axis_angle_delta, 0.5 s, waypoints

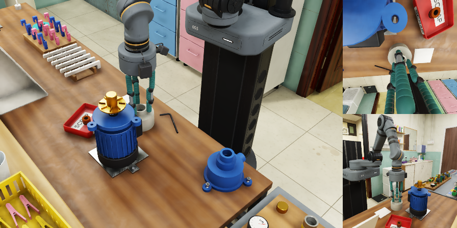R 478 27 64, 1 0 -100, 55 -83 0, 37. Base. Camera 1048 639 732, -58 -50 -64, -66 75 1

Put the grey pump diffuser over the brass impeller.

position: 4.1 1.6 18.5; rotation: -0.67 -0.70 0.25 0.1; gripper: 3.2
base: 0.0 0.0 0.0
